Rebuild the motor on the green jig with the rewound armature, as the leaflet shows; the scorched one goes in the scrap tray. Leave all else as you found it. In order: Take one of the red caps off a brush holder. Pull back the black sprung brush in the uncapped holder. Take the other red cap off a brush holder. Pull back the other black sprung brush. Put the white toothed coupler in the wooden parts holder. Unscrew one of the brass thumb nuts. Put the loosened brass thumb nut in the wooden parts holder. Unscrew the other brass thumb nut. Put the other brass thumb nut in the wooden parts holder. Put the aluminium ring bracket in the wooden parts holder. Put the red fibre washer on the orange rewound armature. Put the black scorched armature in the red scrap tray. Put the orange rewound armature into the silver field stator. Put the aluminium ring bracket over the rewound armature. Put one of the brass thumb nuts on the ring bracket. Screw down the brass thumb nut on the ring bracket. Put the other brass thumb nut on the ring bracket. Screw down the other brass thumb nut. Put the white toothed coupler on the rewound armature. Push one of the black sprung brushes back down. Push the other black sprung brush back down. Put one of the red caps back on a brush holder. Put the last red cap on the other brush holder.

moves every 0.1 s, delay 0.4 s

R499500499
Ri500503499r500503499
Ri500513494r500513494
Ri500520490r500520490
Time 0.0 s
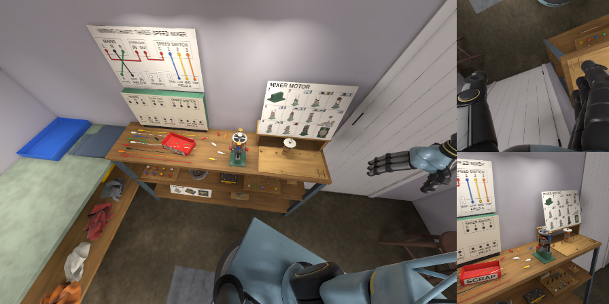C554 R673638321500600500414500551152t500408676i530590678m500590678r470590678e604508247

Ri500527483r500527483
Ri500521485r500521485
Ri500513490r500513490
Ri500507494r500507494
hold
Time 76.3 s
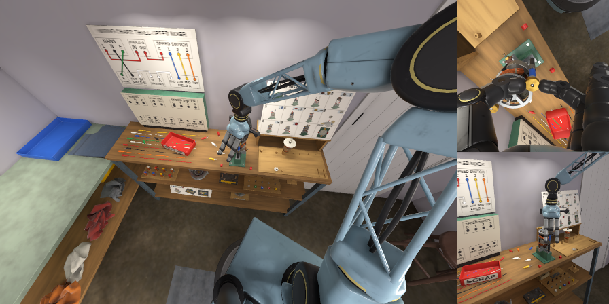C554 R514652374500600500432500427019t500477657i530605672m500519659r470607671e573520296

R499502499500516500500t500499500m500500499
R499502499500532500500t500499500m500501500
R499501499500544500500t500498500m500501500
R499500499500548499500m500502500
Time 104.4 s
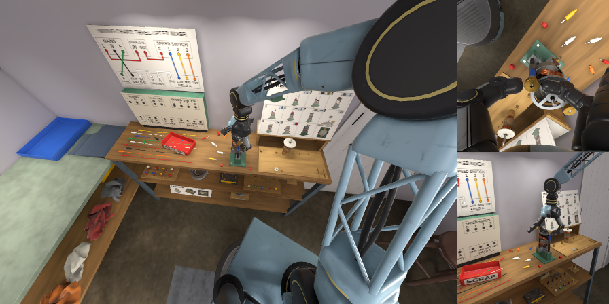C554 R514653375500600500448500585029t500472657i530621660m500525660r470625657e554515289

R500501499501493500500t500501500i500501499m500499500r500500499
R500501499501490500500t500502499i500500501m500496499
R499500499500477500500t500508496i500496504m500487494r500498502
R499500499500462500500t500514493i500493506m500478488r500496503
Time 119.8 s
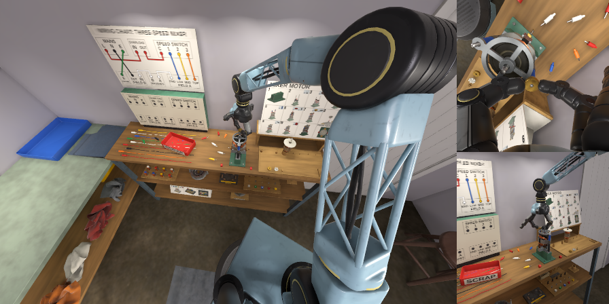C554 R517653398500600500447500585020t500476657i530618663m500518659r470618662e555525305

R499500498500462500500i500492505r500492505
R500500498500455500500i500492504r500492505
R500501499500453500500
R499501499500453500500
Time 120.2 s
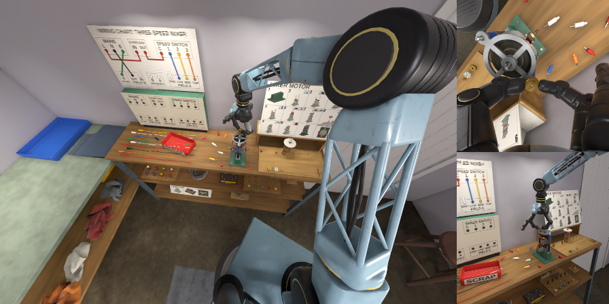C554 R517653398500600500435500576019t500476658i530608670m500518659r470608669e556525305

R499500498500454501500i500495502
R499501498500454501500
R500501498500454500500
R499500498500453500500
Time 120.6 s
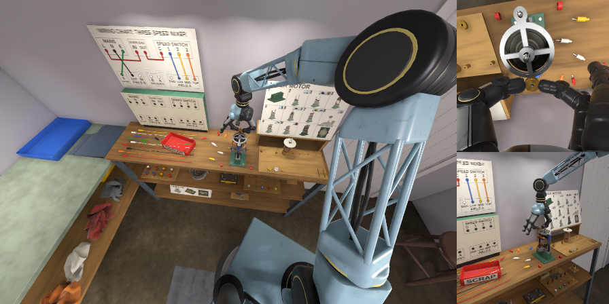C554 R517653398500600500402500520019t500476658i530599674m500519659r470600675e563527307

R499501498500457500500
R500501499500474500500
R499500499500491500500
hold
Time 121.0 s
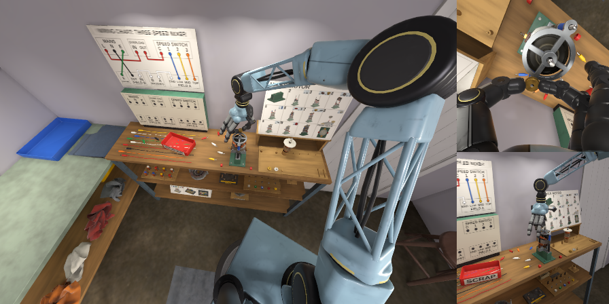C554 R516653398500600500412500453019t500476658i530595676m500518659r470599675e570529310

hold
hold
Rt500505498m500492497
Rt500502499m500497499
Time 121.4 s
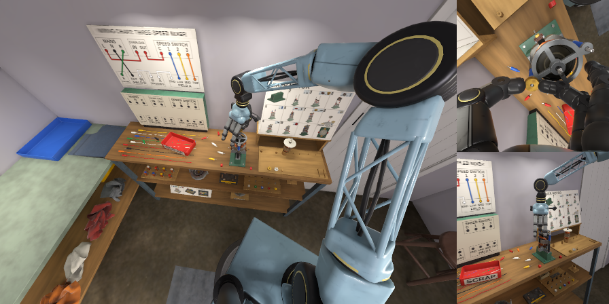C554 R516653398500600500432500427019t500476658i530595676m500518659r470599675e575532312

Rt500499500m500499500
Rm500501500
R500501499t500499500
Rt500499500m500501500
Rt500498500m500502500
Rt500495500m500504499
hold
Rt500498500i500511494m500504500r500510494
Rt500501500i500517491r500515491
R500500499500502500500i500517490r500519487
R499500499500506500500i500515490r500512491
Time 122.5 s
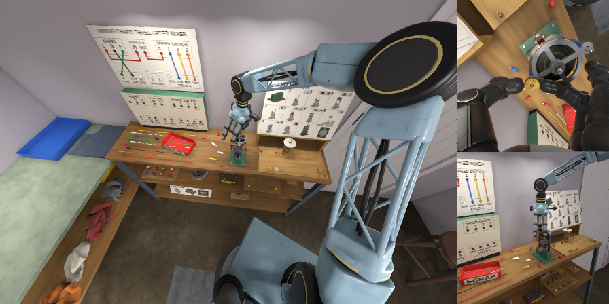C554 R516653398500600500432500427026t500473658i530595676m500522660r470599675e575532312

R499500499500521500500i500513491r500509493
R500500499500537500500i500510493r500507494
R500500499500546500500i500506495
R499500499500548499500
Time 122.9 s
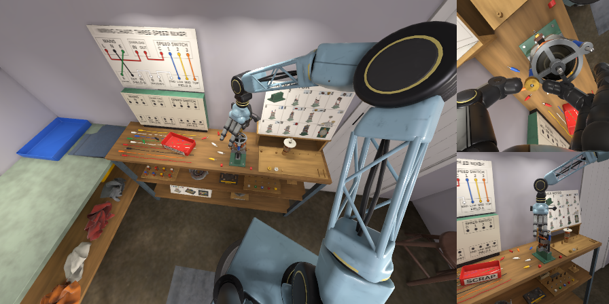C554 R516653398500600500431500428031t500472657i530609668m500525660r470613666e575532312

R499500499500548499500
R500500500501547500500
R501500499501547500500
R501500499500548500500
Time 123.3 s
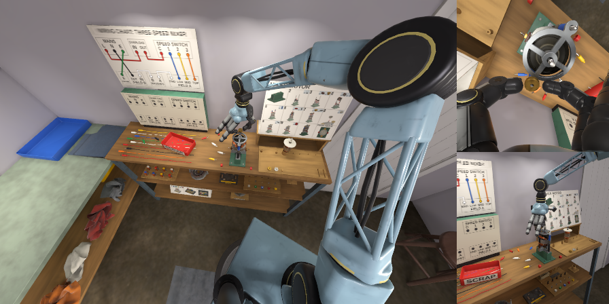C554 R516653398500600500406499467030t500472657i530623659m500526660r470623658e570529310

R499500499500548500500
R500500499500546499500
R500500499500531499500
R500500499500512500500
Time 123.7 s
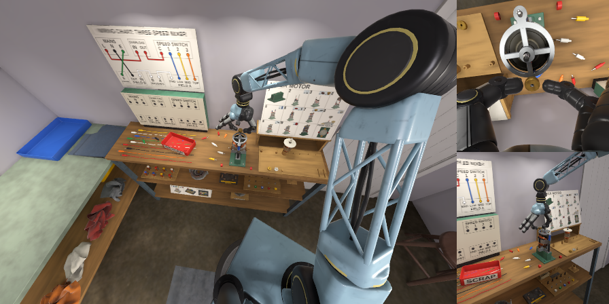C554 R517653398500600500407500537030t500472657i530624657m500526660r470624657e562526307

hold
hold
R499501499500497500500t500501500m500499500
R499501499500495500500t500504500m500496500
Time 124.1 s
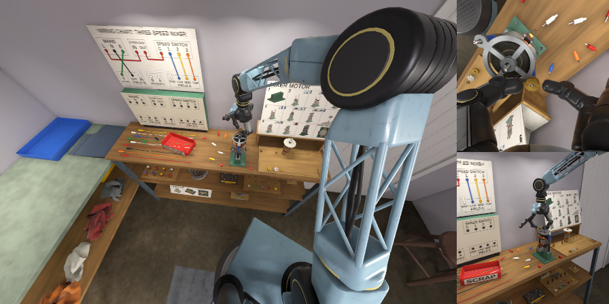C554 R517653399500600500446500584030t500472657i530624657m500526660r470624657e555525305

R500500499500493500500t500505500m500495500
R499500498500489500500t500502500m500497499
R499501498500475500500t500509496i500495504m500485493r500496504
R499501499500462500500t500517491i500493506m500474484r500493506
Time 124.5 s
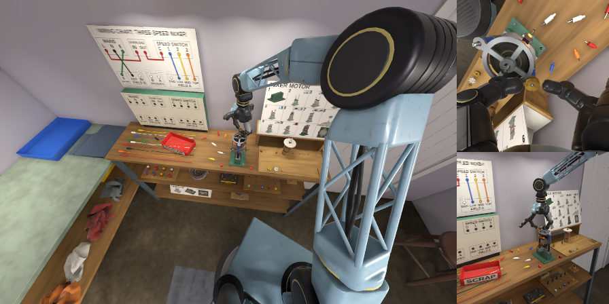C554 R517653398500600500447500585030t500472657i530624657m500525660r470624657e555525305

R500500499500455500500t500518490i500492506m500473483r500493506
R500500499500454500500t500514493i500492506m500480489r500492506
R500500499500454501500t500512495i500492506m500483492r500492506
R499500499500454501500t500509497i500492505m500488495r500492506
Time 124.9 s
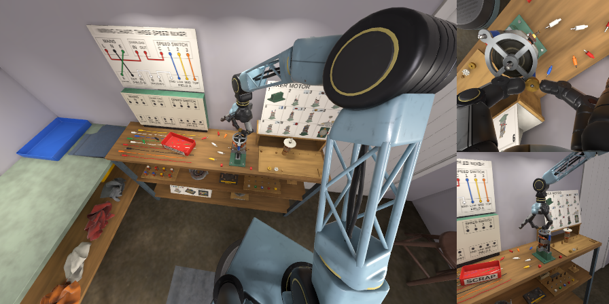C554 R517653398500600500430500571020t500476657i530623658m500519658r470624658e557525305

R499501499500454501500t500506498i500492505m500492497r500492505
R499501499500453500500t500504498i500492505m500495498r500493505
R499501499500452500500t500503499i500492505m500496499r500495503
R499502498500457500500t500502499i500492505m500497499
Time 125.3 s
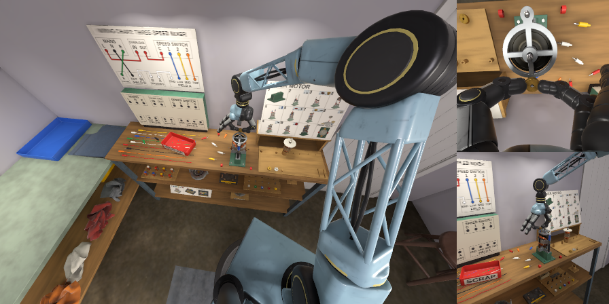C554 R517653398500600500401500512017t500478657i530613666m500518658r470614666e564527308

R499502499500474501500t500501499i500496502m500498499r500503498
R499501499t500501500i500502498m500499500r500504497
Rt500501500i500508495r500505496
Ri500510494m500499500r500505496
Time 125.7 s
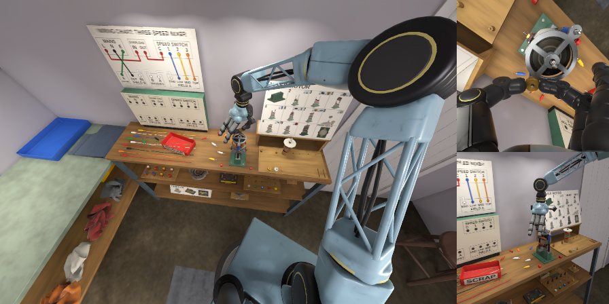C554 R516652398500600500417500444018t500478657i530603672m500519659r470606672e572530311

Rt500501500i500506497r500502498
R499501499500503500500t500501500i500497502m500499500r500499501
R499501499500510500500t500499500i500493504m500501500r500497503
R499501499500526499500
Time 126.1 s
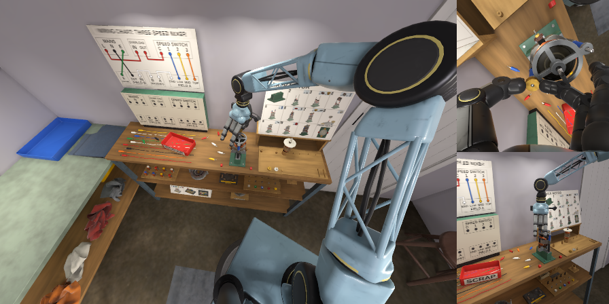C554 R516653398500600500432500427020t500477657i530602672m500520659r470608670e575531311

R499501499500541499500t500499500m500501500
R499500499500547499500t500499500m500501500
R500500499500548500500t500496500m500504500r500500499
R500500499500548500500r500501499
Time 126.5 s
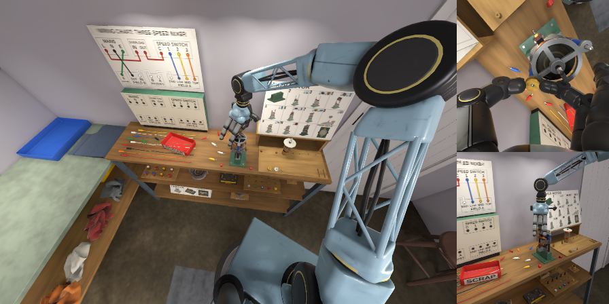C554 R516653398500600500427499432021t500477657i530604672m500520660r470610669e574531311

R500500499500547499500t500497500r500500499
R500500499500547499500t500499500i500510494r500508495
R501500499501548500500i500515490r500512491
R501500499501548500500i500516489r500512490
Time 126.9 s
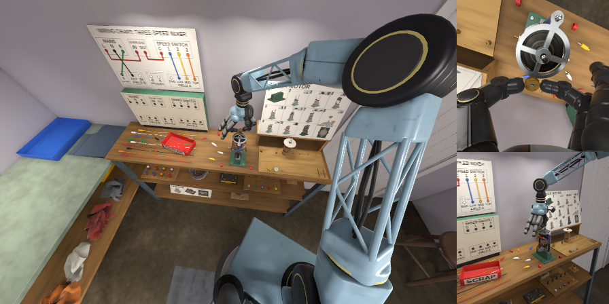C554 R516653398500600499401500490025t500474658i530602673m500522660r470607671e566528309

R500500499500543500500i500512491r500508493
R499501499500525500500i500508494r500510492
R500501499500508499500i500506495
Rr500505496
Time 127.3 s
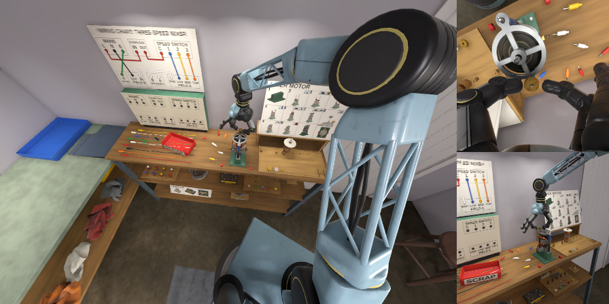C554 R517653398500600500418500558030t500472657i530610668m500525660r470616665e559526306

R500500499500500500500
hold
Rr500501499
hold
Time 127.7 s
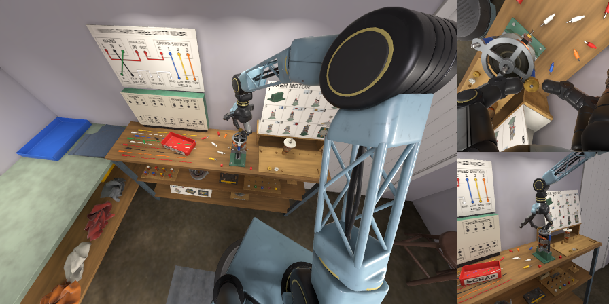C554 R517653398500600500448500585030t500472658i530622659m500525660r470623658e555525305

Rr500502498
R500500499500498500500t500504500m500497500
R500500499500496500500t500505500m500496500
R500501499500494500500t500502500m500499500r500502498
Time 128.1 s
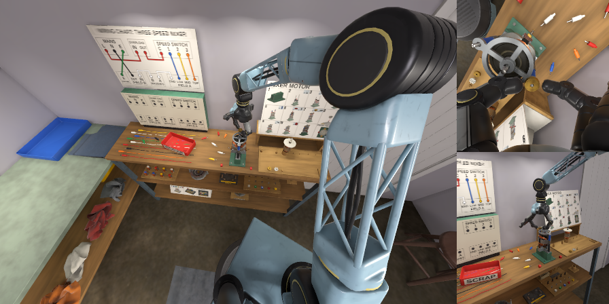C554 R517653398500600500448500586030t500472658i530624657m500525660r470623659e555525305

R499501499500492500500t500506497i500497503m500490495r500500499
R499500498500481500500t500514493i500495505m500478488r500497502
R499500498500466500500t500521489i500493506m500469480r500494505
R499500498500457500500t500516491i500492506m500477486r500494505
R499500498500454500500t500514494i500492506m500480490r500494504
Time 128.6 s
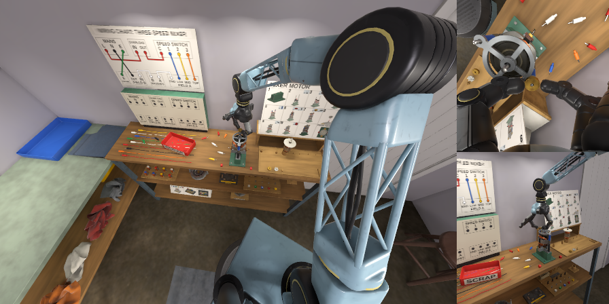C554 R517653399500600500444500583024t500475658i530624657m500522660r470622659e555525305

R499500498500454501500t500510496i500492506m500484494r500495503
R499501498500454501500t500507497i500492505m500489496r500496502
R499501498500454500500t500505498i500492505m500492497r500494504
R499502498500453500500t500503499i500492505m500494498r500492504
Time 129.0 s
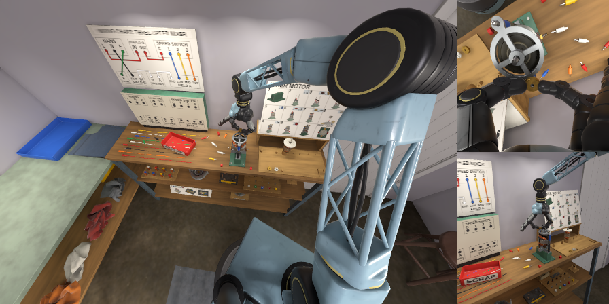C554 R517653398500600500414500551016t500479656i530617664m500518657r470614666e559526306

R499502498500453501500t500502499i500492505m500496499
R500502498500453501500t500501499i500494503m500498499r500497501e524514512
R500502498500466500500i500500499m500499500r500499500
Rt500501500i500504497r500503498
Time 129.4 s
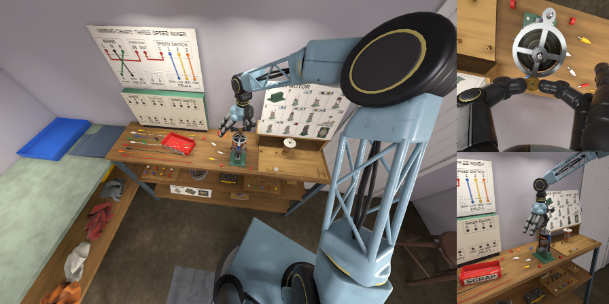C554 R516652398500600500401500484017t500478657i530607670m500518659r470607670e567528309

R499501498500498500500i500508495m500499500r500507496
Ri500509495r500510494
Rt500501500i500508495m500499500r500508495
R499501499501502500500i500501500m500499500r500501500
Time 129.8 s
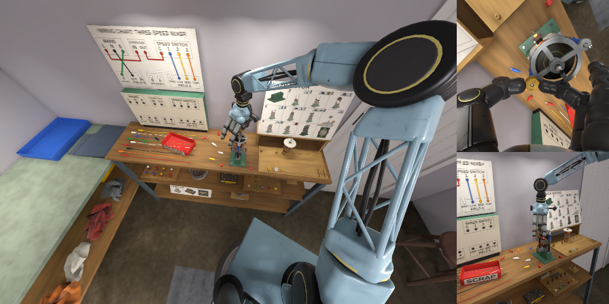C554 R516652398500600500430500428019t500477657i530600674m500519659r470601674e574531311

R500501499501505500500t500500499i500494503m500500499r500494504
R500501499500519500500t500499500m500501500
R499501499500536500500m500501500
R499501499500546500500t500498500m500501500
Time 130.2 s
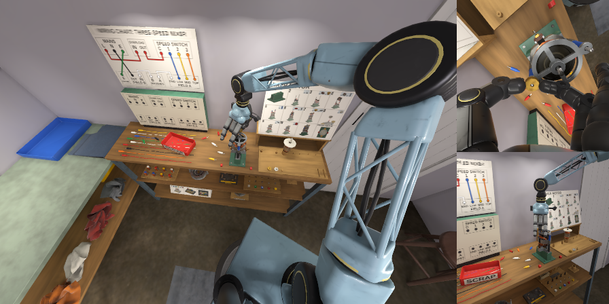C554 R516652398500600499432500427020t500476657i530610668m500520659r470609668e575531312

R499500499500548499500t500497500m500502500
R500500499500548499500t500496500m500504500
R500500500500547500500t500497500i500503499r500502499
R500500499500547500500t500499500i500510494r500511493
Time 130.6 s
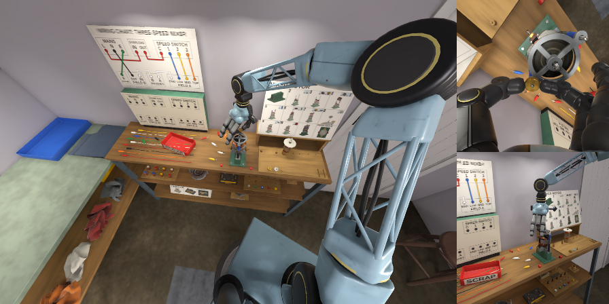C554 R516653398500600500414500449022t500476657i530604671m500521659r470604672e572530310

R501500499500548500500i500515490r500515490
R500500499500548500500i500514490r500515489
R500500499500547499500i500510492r500510492
R500500500500533499500i500506495r500506495
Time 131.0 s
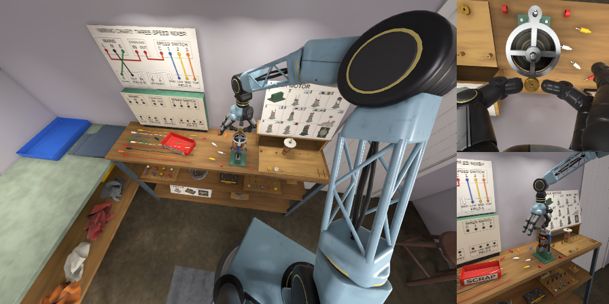C554 R517653398500600500402500518029t500472657i530604671m500524660r470604672e564527308

R499500499500514500500i500504497r500504497
hold
Rr500501499
Rt500501501
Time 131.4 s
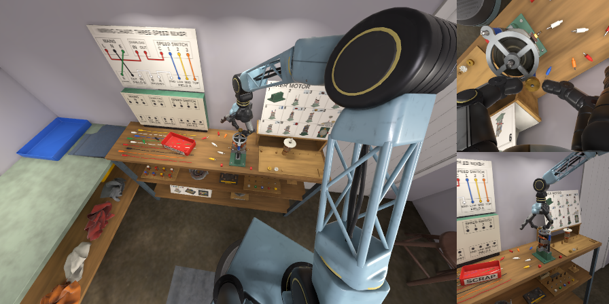C554 R517653398500600500438500578030t500472657i530620660m500525660r470620661e556525305

R500501499500498500500t500504501m500496501
R500500499500496500500t500505500
R500500499501494500500t500504498i500499501m500494497r500501499
R499500499501491500500t500512494i500496503m500481490r500498501
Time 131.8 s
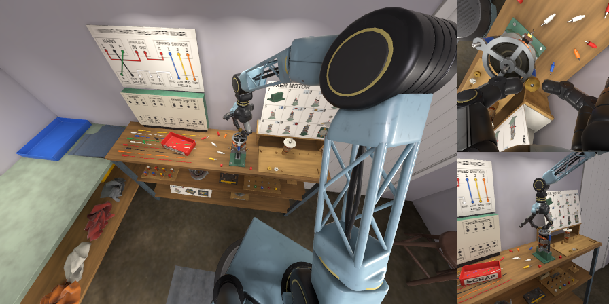C554 R517653398500600500448500585030t500472657i530625657m500525660r470624658e555525305

R499500499500479500500t500518490i500493506m500473483r500495504
R499500499500465500500t500515492i500493506m500479488r500493506
R499500498500456500500t500514494i500492506m500481491r500494504
R499500498500454500500t500510496i500492506m500485494r500495503
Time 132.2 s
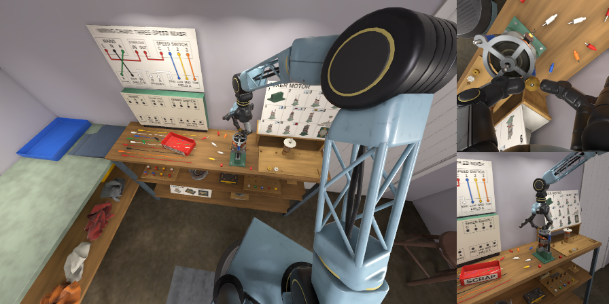C554 R517653398500600500444500583022t500475658i530624657m500521660r470622659e556525305

R499501498500454500500t500507497i500492506m500490496r500495503
R499501498500454500500t500505498i500492505m500493497r500492505
R499501498500454500500t500503498m500495498r500492505
R499501498500454501500t500502499i500497502m500497499r500493504
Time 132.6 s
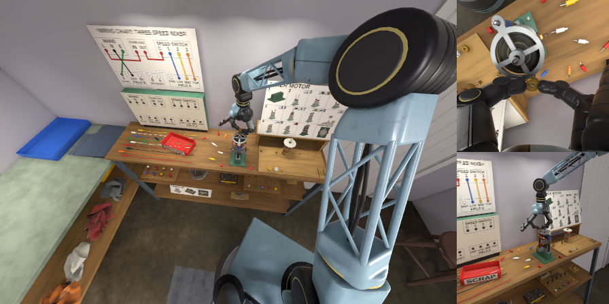C554 R517653398500600500413500549017t500478657i530616664m500518658r470613667e560526306

R500501498500453501500i500496502m500498500r500497501
R500501498500453500500t500502500i500499500m500499500r500501499
R500502498500468500500t500501500i500503498m500499500r500503498
R499501499500487500500m500499500r500507496
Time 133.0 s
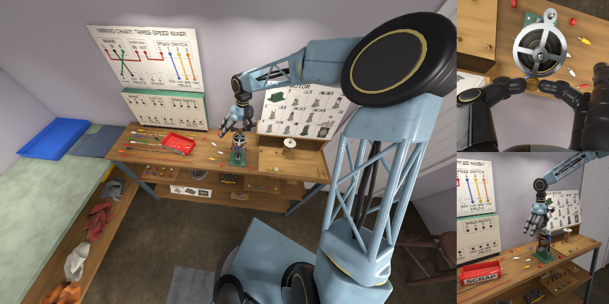C554 R516653398500600500402500482018t500478657i530606671m500519659r470604672e567528309

Ri500506496m500500499r500508495
Rt500501500i500506495r500509494
Ri500507495r500508495
Ri500505497m500499500r500505497
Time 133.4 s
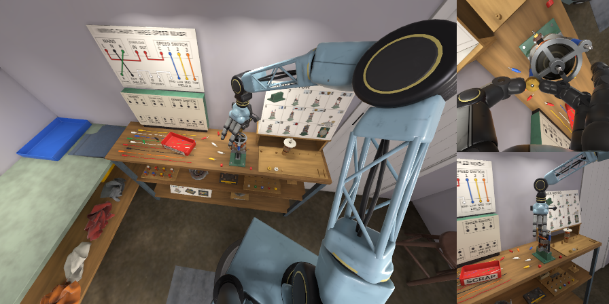C554 R517653398500600500430500428020t500477657i530605672m500520660r470603673e574531311

R499501499500503500500i500499501r500499501
R499501499500507500500t500499500i500495504m500500501r500494503
R499501499500521500500i500495503m500501500r500495503
R499500499500537500500m500501500
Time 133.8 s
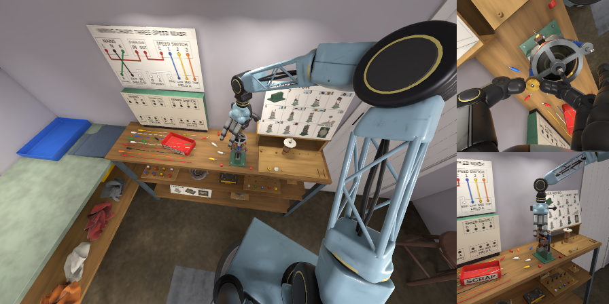C554 R517653398500600500432500427021t500477658i530612666m500520659r470613666e574531311

R500500499500545499500t500499500m500502500
R500500499500547499500t500497500m500503500
R500500499501548500500t500496500
R500500499501548500500t500497500
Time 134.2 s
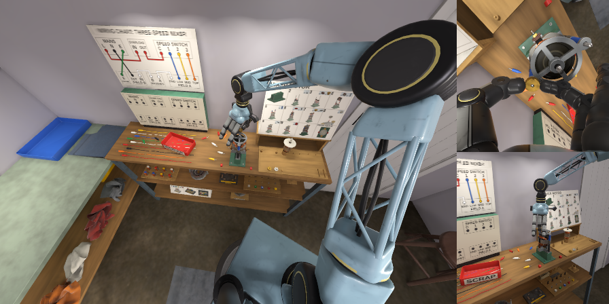C554 R516653398500600499422499438022t500476658i530610668m500521660r470609668e573531311

R500500499500548500500i500506496m500501500r500505496
R500500499500547499500i500510493m500501500r500510493
R500500499500547499500i500512491m500501500r500511492
R500500499500546500500i500509493r500509493
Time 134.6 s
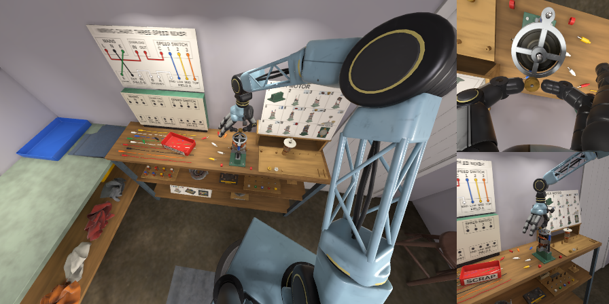C554 R517653398500600500400500502027t500473658i530609669m500524660r470609668e565527308

R500500500500532500500i500506495r500506495
R500500499500513500500t500501500
hold
Ri500501499r500501499
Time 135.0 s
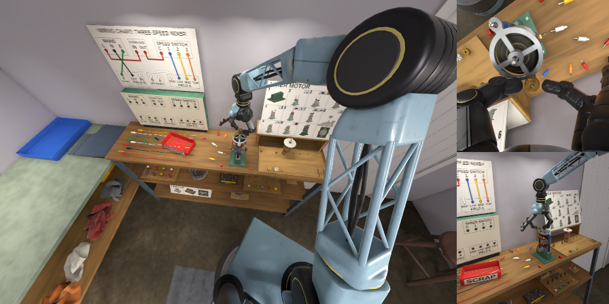C554 R517653398500600500426500567030t500472658i530618662m500525660r470618662e557525305

hold
hold
R500500499500498500500t500503500m500497500
R500501499500495500500t500501500m500499500
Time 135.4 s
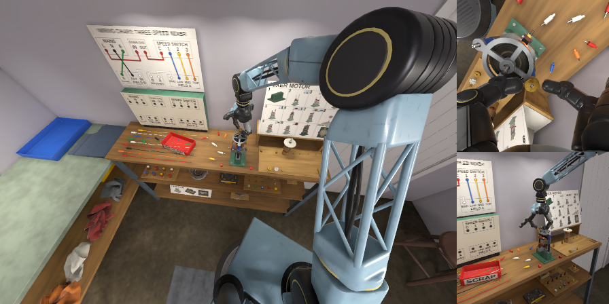C554 R517653398500600500448500586030t500472658i530624658m500525660r470624658e555525304

R500501499500493500500t500506498i500497503m500489496r500497503
R499500499500489500500t500500501i500501500m500499500r500501500
R499500499500475500500t500503501m500499501
R499500498500461500500t500506497i500499501m500490495r500499501
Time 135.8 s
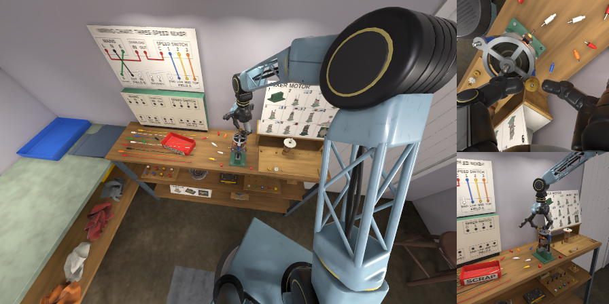C554 R517653398500600500446500584027t500474657i530624657m500524660r470624657e555525304

R500501498501455500500t500513493i500495505m500478488r500494505
R499501499500454500500t500514491i500491508m500477486r500491508
R499500498500454500500t500510495i500492507m500483491r500492507
R500500498500454501500t500509496i500492506m500486494r500492506e524510511
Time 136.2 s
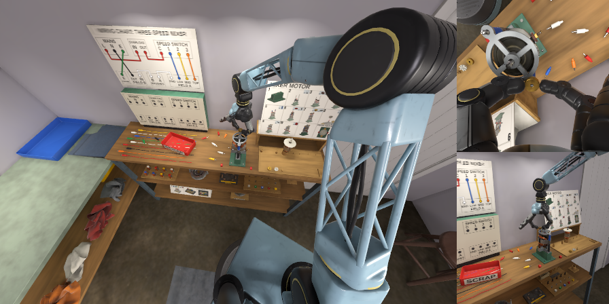C554 R517653399500600500425500566022t500476658i530624658m500521660r470624657e557525305

R500500498500454501500t500506498i500492506m500490497r500492506
R500500498500453500500t500504499m500493498
R499500498500453500500t500503499i500498501m500495498r500498501
R500501498500457500500t500502499m500496498
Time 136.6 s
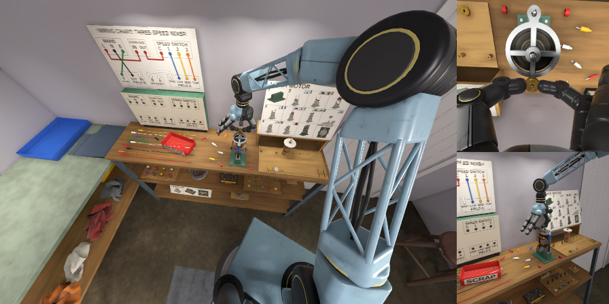C554 R516653398500600500400500503017t500477657i530616665m500518658r470616665e564527307

R500501499500474501500t500502499i500502499m500498499r500502498
Ri500501499r500501499
R500501499500499500500t500501500i500503498m500498500r500501499
Ri500504497r500501499
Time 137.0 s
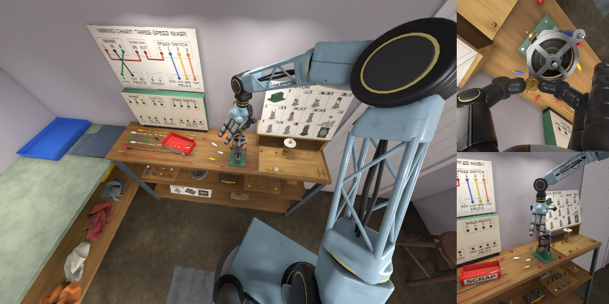C554 R517653398500600500421500438019t500477658i530607671m500519659r470607671e572530310

Rm500498500r500504497
R499501498500501500500t500501500m500499500r500503498
R499501499500504500500t500501500i500499501r500500501
R500501499500510500500t500500499i500497502m500500499r500497502
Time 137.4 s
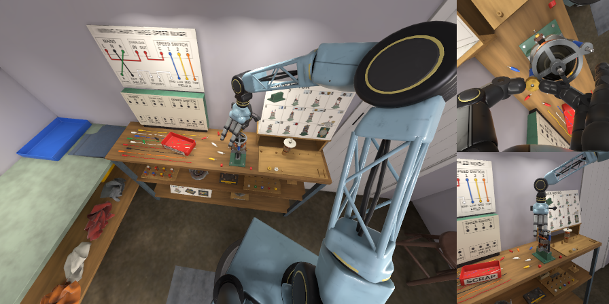C554 R517653398500600500432500427020t500477658i530610669m500520660r470608669e575532312

R500501499500526500500t500499500m500501500
R499501499500540499500m500501500r500498501
R499500500500547499500t500498500m500501500
R500500500500548500500t500496500m500503500
